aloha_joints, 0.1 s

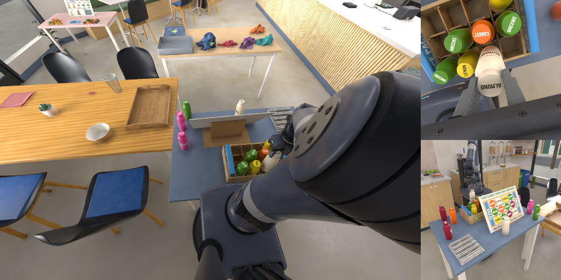R joints 40 1 122 0 57 -39, 244 -156 1079, 0 0 -100, -2 -100 0, 35. Torso joints 590. Base. Head -6 57. Camera 9 146 1602, 54 -6 -84, -11 -99 0
[0.700, 0.012, 2.129, -0.003, 0.999, -0.675, 0.32, 0.590, 0.000, 0.000, 0.000, -0.108, 0.999]

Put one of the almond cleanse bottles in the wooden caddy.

[0.699, 0.068, 2.167, -0.003, 0.905, -0.674, 0.01, 0.590, 0.000, 0.000, 0.000, -0.109, 0.998]
